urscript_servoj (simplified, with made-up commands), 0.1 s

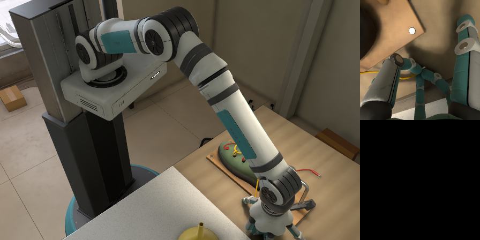R joints 12 57 73 9 50 85, 707 -106 5, 3 12 -99, -22 -97 -12, 5, tips 0 -9 133, 98 -32 141, 7 8 132, -7 9 133, -97 -31 141. Torso joints 736. Base. Camera 730 -590 825, -39 61 -69, 84 54 0
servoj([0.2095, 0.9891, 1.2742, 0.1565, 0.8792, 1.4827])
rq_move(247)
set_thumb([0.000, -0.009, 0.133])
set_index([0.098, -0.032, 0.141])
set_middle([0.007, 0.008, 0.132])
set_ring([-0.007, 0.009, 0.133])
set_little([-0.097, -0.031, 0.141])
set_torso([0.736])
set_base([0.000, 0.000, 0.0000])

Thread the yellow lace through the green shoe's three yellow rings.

servoj([0.2096, 0.9900, 1.2736, 0.1565, 0.8795, 1.4827])
rq_move(252)
set_thumb([0.000, -0.008, 0.132])
set_middle([0.005, 0.008, 0.132])
set_ring([-0.006, 0.008, 0.132])
set_base([0.000, 0.000, -0.0001])
